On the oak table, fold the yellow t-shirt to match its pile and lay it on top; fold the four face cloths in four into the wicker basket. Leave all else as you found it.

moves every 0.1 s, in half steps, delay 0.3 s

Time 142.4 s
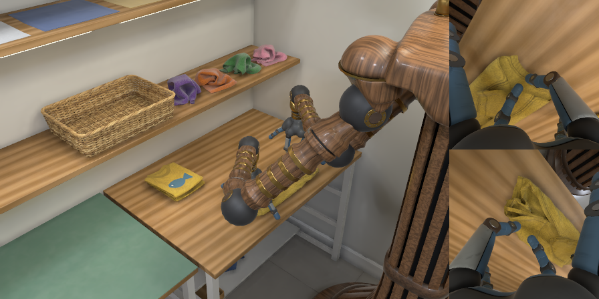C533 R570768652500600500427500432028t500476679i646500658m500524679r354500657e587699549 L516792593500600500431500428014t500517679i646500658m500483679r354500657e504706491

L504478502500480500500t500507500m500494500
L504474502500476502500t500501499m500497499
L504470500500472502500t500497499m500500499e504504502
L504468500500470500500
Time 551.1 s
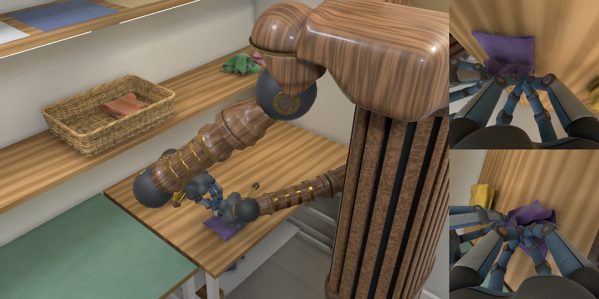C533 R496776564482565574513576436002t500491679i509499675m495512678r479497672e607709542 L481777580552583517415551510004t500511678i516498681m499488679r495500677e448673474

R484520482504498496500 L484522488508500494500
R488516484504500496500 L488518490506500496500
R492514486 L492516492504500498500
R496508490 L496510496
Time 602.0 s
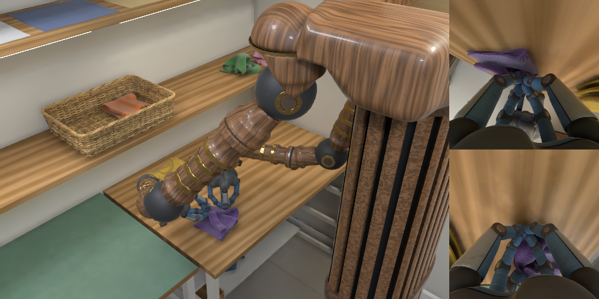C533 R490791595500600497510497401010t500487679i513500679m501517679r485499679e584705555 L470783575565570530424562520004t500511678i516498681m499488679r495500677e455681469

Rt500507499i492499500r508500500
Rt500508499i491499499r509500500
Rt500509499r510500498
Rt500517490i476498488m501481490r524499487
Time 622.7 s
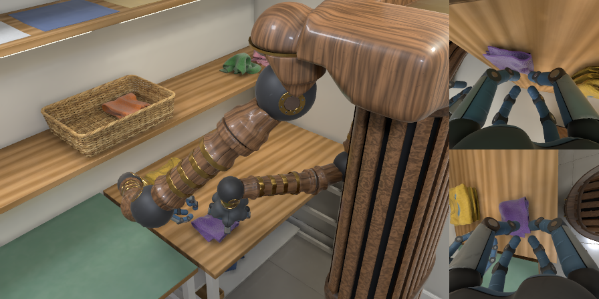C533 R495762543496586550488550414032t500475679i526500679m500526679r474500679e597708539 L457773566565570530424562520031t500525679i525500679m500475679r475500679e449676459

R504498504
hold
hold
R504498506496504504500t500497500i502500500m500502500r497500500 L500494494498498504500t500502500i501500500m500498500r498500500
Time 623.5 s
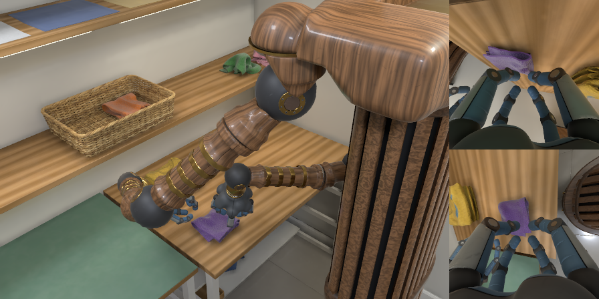C533 R497760546492590542486541410033t500474679i526500679m500526679r474500679e604709541 L456773565564570530423561519031t500525679i526500679m500475679r475500679e449676458

R508504526484518508500 L494480474498492516500
R506502528484520510500 L492480472498492518500
R506502528484522510500 L494480472498492518500
R508504528482524510500 L494478470498492520500
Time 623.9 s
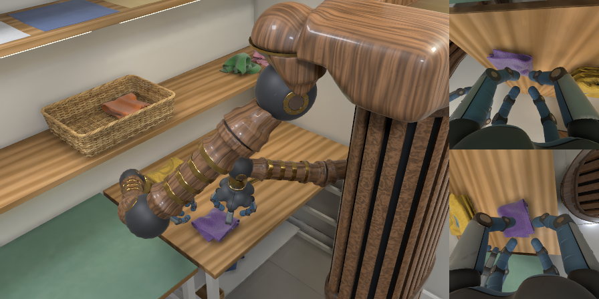C533 R498761550491594534473531409057t500461679i538500679m500538679r462500679e607709542 L454769560555577533417554514034t500527679i526500679m500473679r473500679e447674447

R508506530482526510500 L494478470498492522500
R506506530482526508500 L496478470498492522500
R506508532480526508500 L498480472498492522500
R504510532480528510500 L498482472498492522500
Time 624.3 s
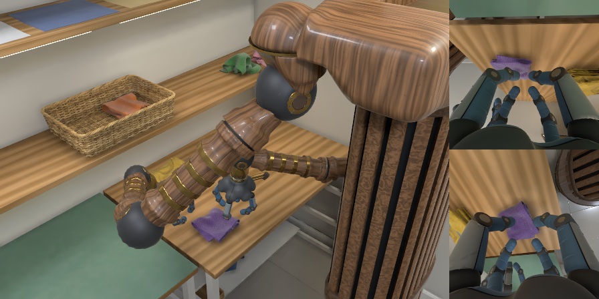C533 R499762556489597524456516412058t500461679i539500679m500539679r461500679e611709543 L452765554541584535409541508034t500527679i526500679m500473679r473500679e446670435

R504510530480528510500 L500482474498494522500
R502512528482528508500 L502482476500494520500
R500514526482530506500 L500484478500496520500
R498516524480530506500 L500486478498496518500
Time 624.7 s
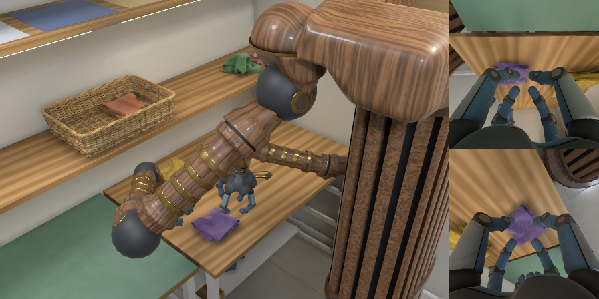C533 R500764563486598512438500422058t500461679i539500679m500539679r461500679e613709543 L450762548523590536403525501034t500527679i526500679m500473679r473500679e446666424

R496516524480530506500 L502488480498496516500e506496482
R496518524480528504500 L502488484500496516500e506498484
R494520522480528502500 L502490488500498512500
R494518520480528502500 L502494494500498508500
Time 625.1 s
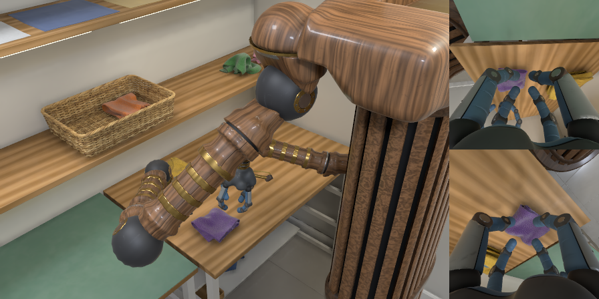C533 R499767568482598501422486439058t500461679i539500679m500539679r461500679e613709544 L449758543508593536401510497034t500527679i526500679m500473679r473500679e448665417

R492518518482528502500
R492518516482526500500 L504498500500500500500
R494518516482524500500
R494516514484522500500
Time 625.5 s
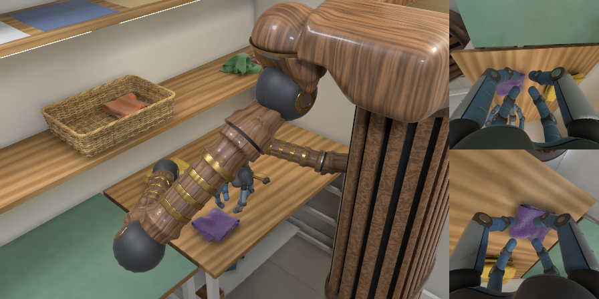C533 R497772572479597490411477460058t500461679i539500679m500539679r461500679e610709545 L448757540499593536400500495034t500527679i526500679m500473679r473500679e450664414

R494516512484522500500
R494514512486520500500
R496514512488518498500
R496512510488516498500
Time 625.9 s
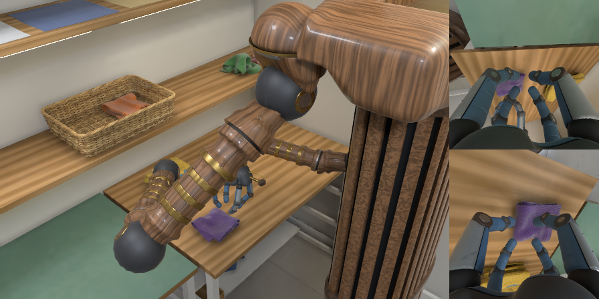C533 R495776576477595481405473482058t500461679i539500679m500539679r461500679e607709546 L448757540499593536400501495034t500527679i526500679m500473679r473500679e450664414

R496510508490514500500
hold
R502500500498502500500
hold
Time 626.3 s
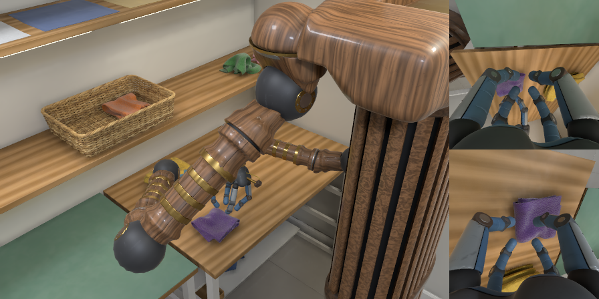C533 R493779578475593475404474498058t500461679i539500679m500539679r461500679e604709548 L448757540499593536400501495034t500527679i526500679m500473679r473500679e450664414

hold
hold
hold
L504500502
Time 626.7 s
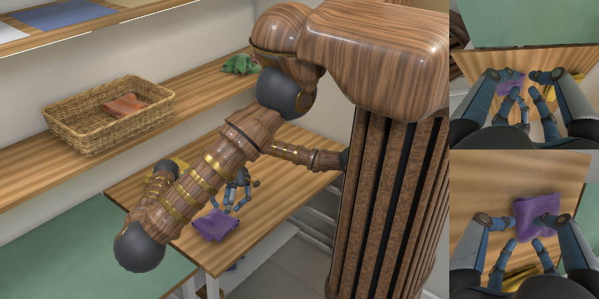C533 R493780578474593473404474502058t500461679i539500679m500539679r461500679e603709548 L448757540499593536400501495034t500527679i526500679m500473679r473500679e450664414

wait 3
R502504500
R502510500
R502514498
R502516498
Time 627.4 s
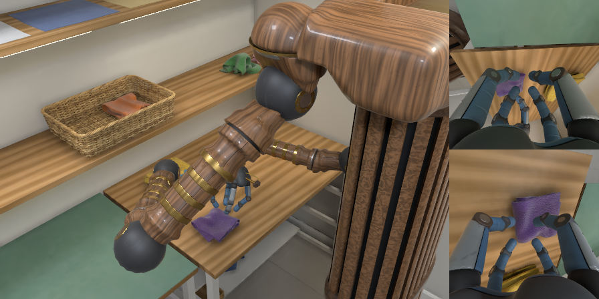C533 R493780578474593473404474502058t500461679i539500679m500539679r461500679e603709548 L448757540499593536400501495034t500527679i526500679m500473679r473500679e450665414

R502516498
R502516498
R502516498
R502518498
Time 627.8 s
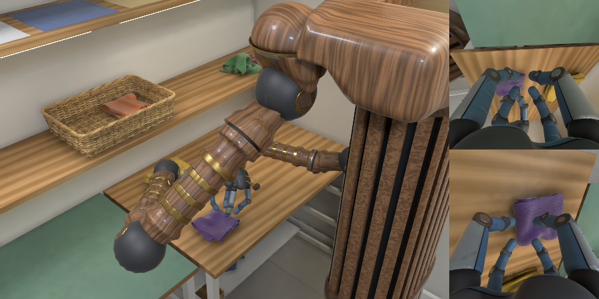C533 R493784578474593473404474502058t500461679i539500679m500539679r461500679e603709548 L448757540499593536400501495034t500527679i526500679m500473679r473500679e450665414

R502514498
R502510498
hold
hold
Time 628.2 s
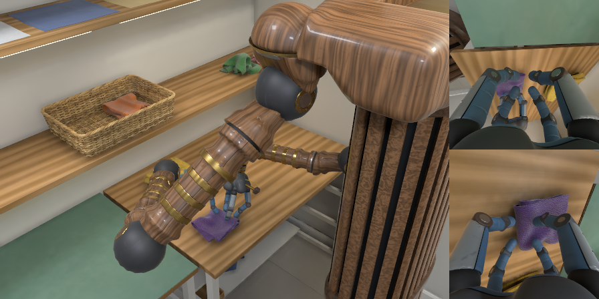C533 R492788577474593473404474502058t500461679i539500679m500539679r461500679e602709548 L448757540499593536400501495034t500527679i526500679m500473679r473500679e450665414

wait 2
Rt500503500i497500500m500497500r503500500
R502500500t500505500i494500500m500495500r505500500
Rt500505500m500495500r505500500
Rt500505500i494500500m500495500r506500500
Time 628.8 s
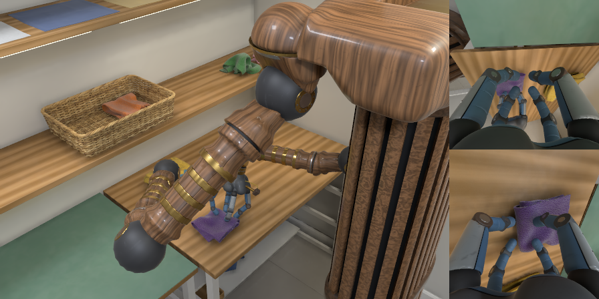C533 R492789577474593473404474502058t500461679i539500679m500539679r461500679e602709548 L448757540499593536400501495034t500527679i526500679m500473679r473500679e450665414

Rt500505500i494500500m500495500r506500500
Rt500505500i494500500m500495500r506500500
Rt500505500i494500500m500494500r506500500
Rt500505500i493500499m500494500r506500500
